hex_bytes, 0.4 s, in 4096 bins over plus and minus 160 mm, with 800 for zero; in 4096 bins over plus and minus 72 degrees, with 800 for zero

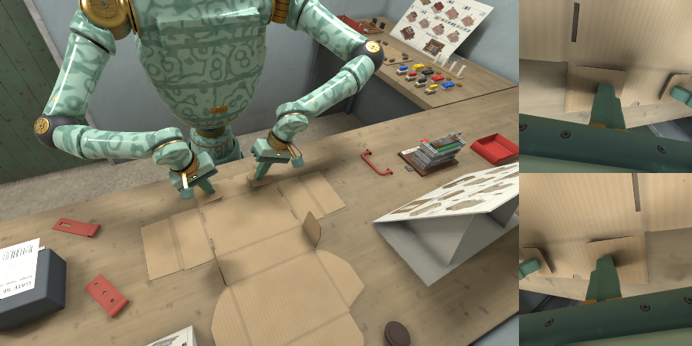R -107 601 471, 35 92 16, -85 39 -37, 0. L 31 602 530, -36 92 -15, -84 -39 -37, 0. Base. Camera 624, 4 74 67, 100 -6 0

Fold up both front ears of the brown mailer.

8107A25597D7802801FFF7FB86956582A808801FFF800800800
